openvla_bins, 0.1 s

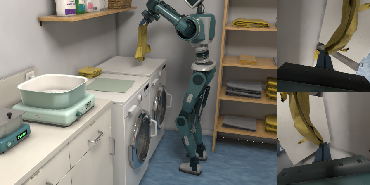R 79 -636 2829, -63 65 43, -72 -69 -1, 2. L 17 -580 2648, -64 64 42, 71 70 1, 3. Base. Camera 703, 0 -95 -32

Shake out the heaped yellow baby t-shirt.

128 128 128 128 128 128 0 128 128 128 128 128 128 0 128 128 128
